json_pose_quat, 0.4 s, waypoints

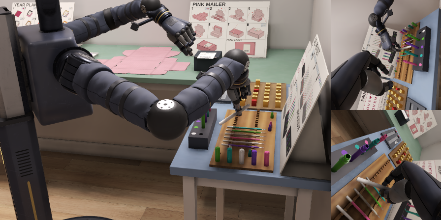R 525 -333 88, 20 -9 -98, 45 89 1, 0, tips 15 36 124, 16 56 125, 7 45 63, -10 42 56, -22 42 51. L 491 -79 227, 43 -23 -87, 3 97 -23, 9, tips 15 -30 124, 15 -63 125, 6 -44 74, -10 -40 66, -21 -39 60. Base. Camera -205 -1308 615, 40 83 -39, 89 -45 -5
{"right": {"position": [0.525, -0.333, 0.088], "rotation": [0.109, 0.232, 0.966, -0.023], "gripper": 0.000, "thumb": [0.015, 0.036, 0.124], "index": [0.016, 0.056, 0.125], "middle": [0.007, 0.045, 0.063], "ring": [-0.010, 0.042, 0.056], "little": [-0.022, 0.042, 0.051]}, "left": {"position": [0.491, -0.079, 0.227], "rotation": [0.220, -0.010, 0.968, -0.119], "gripper": 0.009, "thumb": [0.015, -0.030, 0.124], "index": [0.015, -0.063, 0.125], "middle": [0.006, -0.044, 0.074], "ring": [-0.010, -0.040, 0.066], "little": [-0.021, -0.039, 0.060]}, "base": [0.000, 0.000, 0.000]}

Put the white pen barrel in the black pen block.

{"right": {"position": [0.459, -0.336, 0.120], "rotation": [0.319, 0.114, 0.940, -0.032], "thumb": [0.016, 0.048, 0.120], "index": [0.018, 0.044, 0.121], "ring": [-0.011, 0.043, 0.055]}, "left": {"thumb": [0.015, -0.029, 0.124], "index": [0.015, -0.064, 0.125], "ring": [-0.010, -0.040, 0.065], "little": [-0.021, -0.039, 0.059]}}
